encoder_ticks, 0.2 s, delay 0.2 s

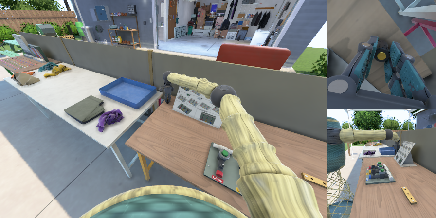R joints 91 13 77 50 -82 -81 -55, 988 -47 46, 1 -1 -100, 100 4 0, 24. Torso joints 604. Base. Head 0 41. Camera 135 -1 661, 76 -1 -65, -1 -100 0
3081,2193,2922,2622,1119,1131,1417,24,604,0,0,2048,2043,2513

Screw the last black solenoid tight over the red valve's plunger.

3117,2218,2950,2671,1117,1088,1441,18,606,0,0,2048,2043,2513
